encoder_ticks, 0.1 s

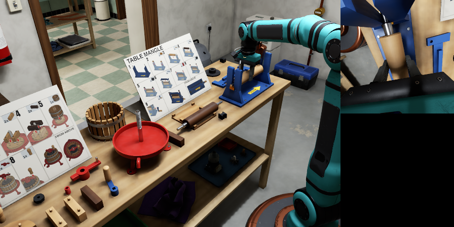R joints 27 1 106 0 74 63, 585 -270 96, -2 0 -100, 100 0 -2, 44. Base. Camera -119 894 765, 61 -57 -55, -70 -71 -4
2357,2054,3253,2046,2892,2763,44,0,0,2048

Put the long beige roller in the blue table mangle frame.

2357,2055,3253,2046,2893,2762,55,0,0,2048
